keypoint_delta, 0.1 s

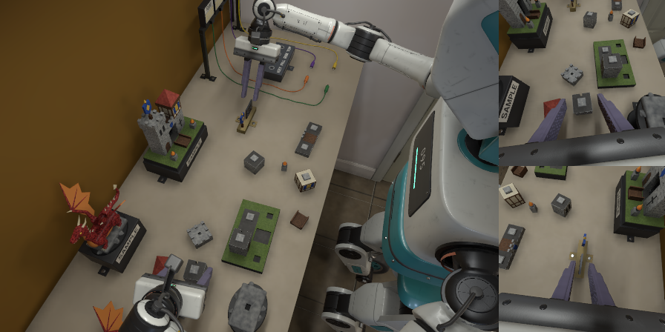R 0 786 770, -15 91 -39, -94 0 35, 28. L -133 789 218, 12 82 56, 98 0 -20, 68. Base. Camera 1715, 0 84 54, 100 0 0

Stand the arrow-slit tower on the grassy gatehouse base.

R500500500 L499500499501500500501500500
